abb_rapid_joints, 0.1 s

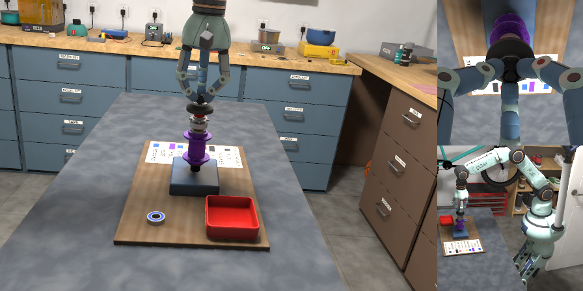R joints -10 32 77 -1 66 -143, 562 95 1066, -1 -1 -100, -90 44 0, 13, tips 0 -15 146, 13 8 146, -12 7 146. Torso joints 304. Base. Camera 606 -622 1271, 0 92 -40, 99 4 9
MoveAbsJ [-9.8,31.7,77.3,-1.4,65.8,-143.4], vmax, fine, tool0;
g_MoveTo 13.5;
Set_thumb [0.0,-14.7,146.2];
Set_index [13.3,7.8,145.9];
Set_middle [-12.4,6.7,146.4];
Set_torso [304.1];
Set_base [0.0,0.0,0.0];

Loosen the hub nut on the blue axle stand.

MoveAbsJ [-9.9,31.6,77.4,-1.5,65.8,-164.9], vmax, fine, tool0;
g_MoveTo 0.0;
Set_thumb [0.0,-8.7,142.6];
Set_index [5.8,3.3,141.9];
Set_middle [-4.4,2.7,141.8];
